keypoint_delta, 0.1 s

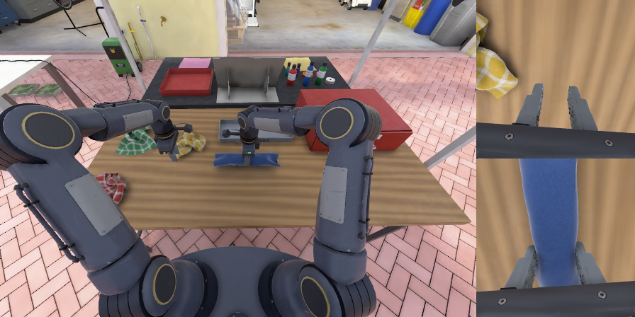R 39 606 479, -1 100 0, 0 0 100, 43. L -263 571 468, 1 100 0, 1 0 -100, 30. Base. Head 0 52. Camera 693, 0 78 62, 100 0 0

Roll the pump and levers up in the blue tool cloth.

R525494517501500505501500493 L500500500500500500500500500 B500500500
